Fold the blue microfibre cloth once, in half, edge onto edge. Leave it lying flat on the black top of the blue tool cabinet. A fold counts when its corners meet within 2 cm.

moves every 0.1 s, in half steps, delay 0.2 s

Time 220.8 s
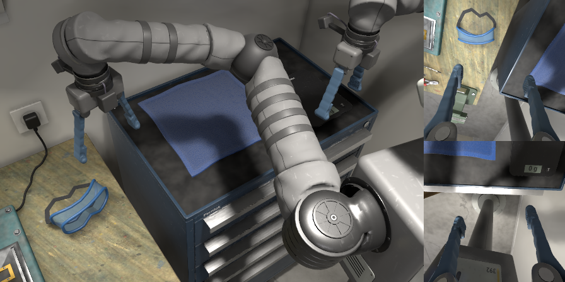C548 R574661426500600500570500572124e647613462 L444667396500600500569500572124e521626420

hold
Le506480496
Le518448489
Le525414479
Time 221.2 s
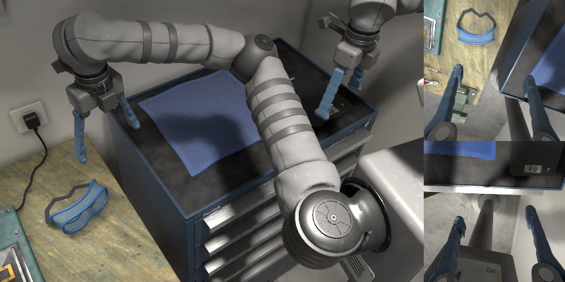C548 R574661426500600500570500572124e647613462 L444667396500600500569500572124e521626419

Le530394468
Le528384458
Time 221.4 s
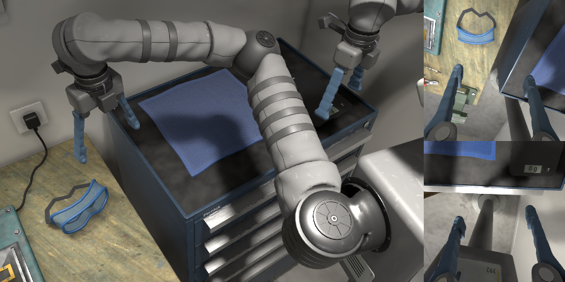C548 R574661426500600500570500572124e647613462 L444667396500600500569500572124e523620418

Le524380447
Le518380438
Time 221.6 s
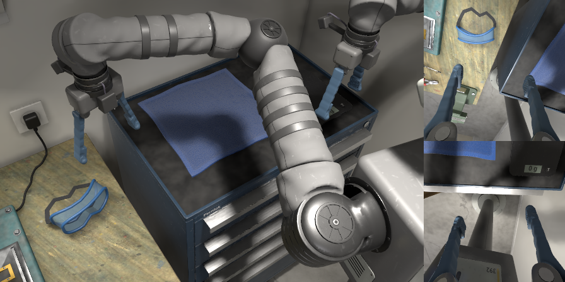C548 R574661426500600500570500572124e647613462 L444667396501600500569499572124e525611415

Le510382425
L498498499e503386418
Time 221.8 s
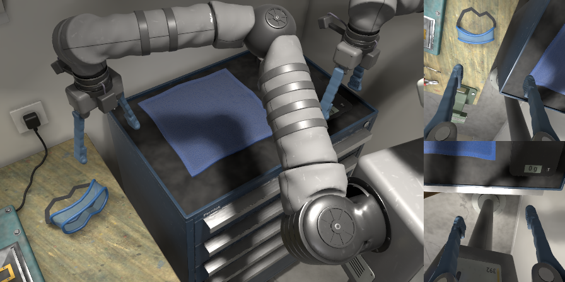C548 R574661426500600500569500572124e647613462 L444667396501600500569499572124e526602411

Le494390407
L499498502e487398399
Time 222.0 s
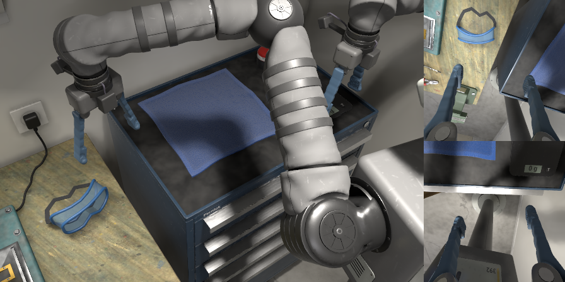C548 R574661426500600500570500572124e647613462 L444667396501600500569499572124e527593405

Le479406391
Le471414385
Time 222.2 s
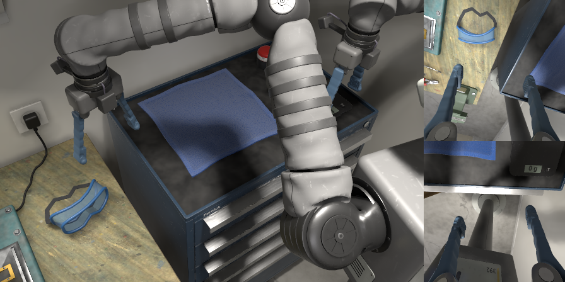C548 R574661426500600500570500572124e647613462 L444667396501600500569500572124e526585398

Le464424382
Le458436381
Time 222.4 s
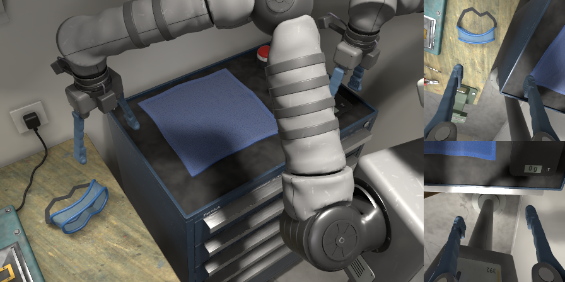C548 R574661426500600500570500572124e647613462 L444667396501600500569500572124e524578389

Le464456406
hold
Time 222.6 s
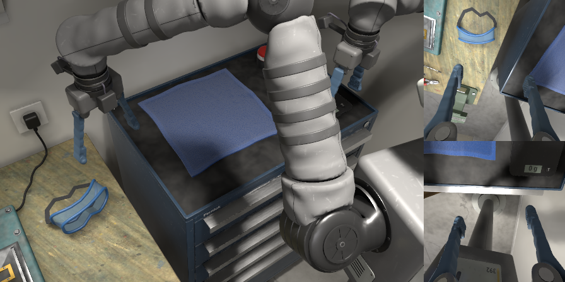C548 R574661426500600500569500572124e647613462 L444667396500600500569500572124e521573380

hold
hold
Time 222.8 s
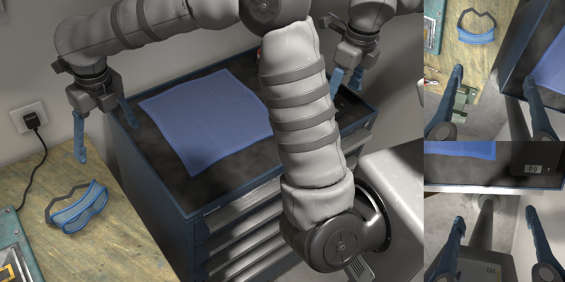C548 R574661426500600500569500572124e647613462 L444667396500600500569500572124e518570374

hold
hold
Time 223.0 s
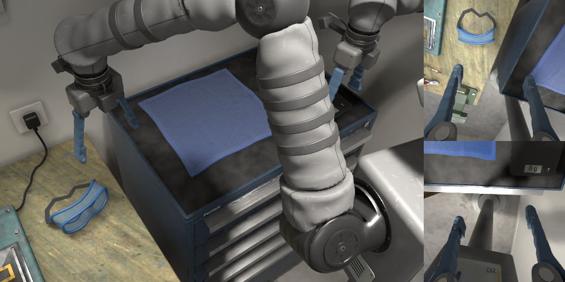C548 R574661426500600500570500572124e647613462 L444667396500600500569500572124e518570373

R495504506500506500500 L509504504500506500500
R488512512500512500490 L520508509502512501490e516498508
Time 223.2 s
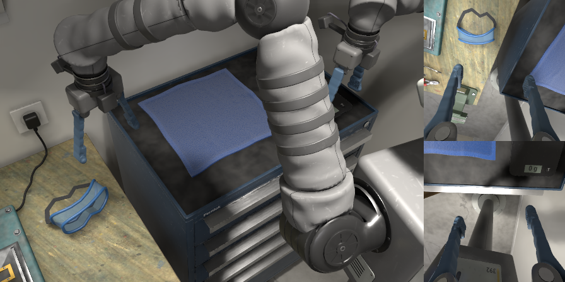C548 R574661426500600500570500572124e647613462 L444667396500600500569500572124e518570373

R475524526500528500500 L542518519502528501500e535500520
R462538540500542500476 L564530527503542499476e552500531
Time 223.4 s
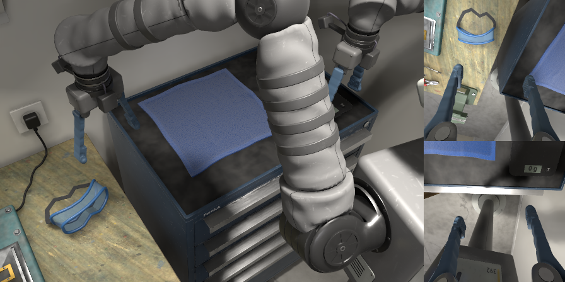C548 R573662426500600500571500570124e647613462 L445668396500600500571500571124e519569373

R445556556500564500500 L590544539504564500500e568502538
R432570570500580500479 L609554546504580500484e579506543
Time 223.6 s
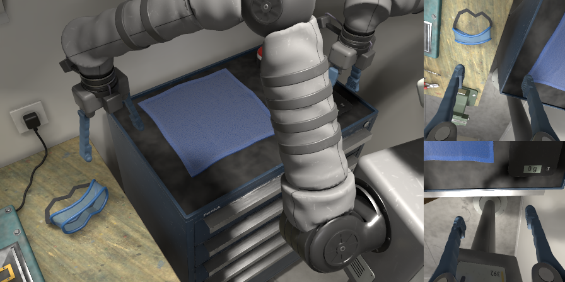C548 R571664429500600500577500563106e646615463 L449669398500600501577499564101e522569375

R428580575500594500500 L616562549507594499500e584512547
R428584575502600501484 L618568550507600499484e579516548
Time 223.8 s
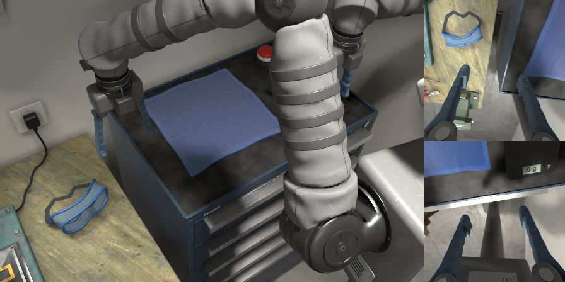C548 R566669434500600499588500547086e643619464 L457673402500600502588499547087e528569378

R432586570502606501500 L609570546507604499500e565518541
R438586564502606501484 L600570542507606499484e541510521
